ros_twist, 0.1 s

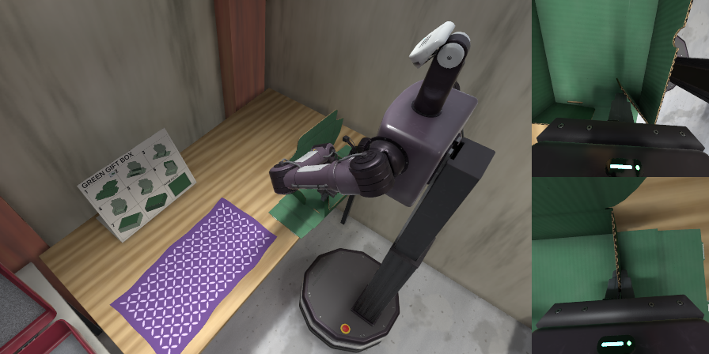R 335 -267 798, 40 -2 -92, -6 -100 0, 3. L 284 -18 837, -1 -1 -100, -100 7 1, 0. Base. Camera -83 854 2073, 40 -50 -77, -77 -64 1

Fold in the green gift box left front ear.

right_twist: {linear: {x: 0.000, y: 0.000, z: 0.000}, angular: {x: 0.00, y: 0.00, z: 0.00}}
right_gripper: {position: 0.004}
left_twist: {linear: {x: -0.084, y: -0.068, z: -0.015}, angular: {x: 0.00, y: 0.00, z: 0.00}}
left_gripper: {position: 0.000}
cmd_vel: {linear: {x: 0.000, y: 0.000}, angular: {z: 0.00}}
